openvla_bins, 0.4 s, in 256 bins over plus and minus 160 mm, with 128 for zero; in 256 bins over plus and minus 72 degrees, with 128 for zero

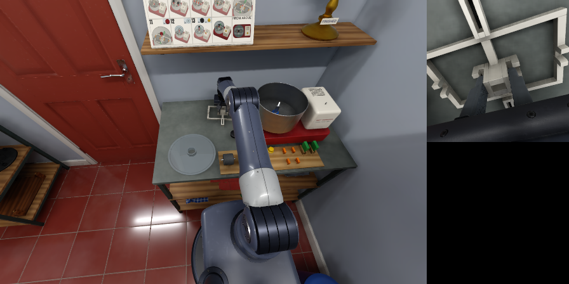R 61 -204 1037, 1 40 92, -100 -5 3, 32. Base. Camera 773, 0 -57 -82

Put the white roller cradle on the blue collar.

128 123 119 128 128 128 46 128 128 128
